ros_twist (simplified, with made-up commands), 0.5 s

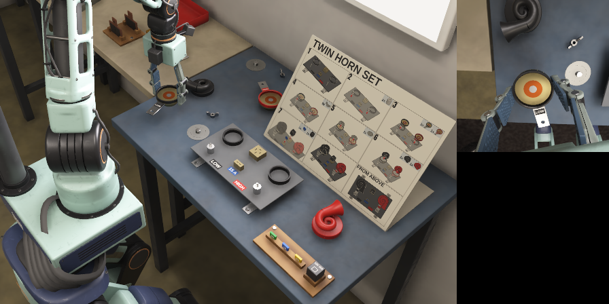R 390 199 80, 0 0 -100, 30 -95 0, 71. Base. Camera -252 -791 1056, 46 52 -72, 76 -65 1

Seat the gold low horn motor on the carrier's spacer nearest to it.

twist: {linear: {x: 0.056, y: -0.235, z: 0.057}, angular: {x: 0.00, y: 0.00, z: -0.38}}
gripper: {position: 0.058}
cmd_vel: {linear: {x: 0.000, y: 0.000}, angular: {z: 0.000}}
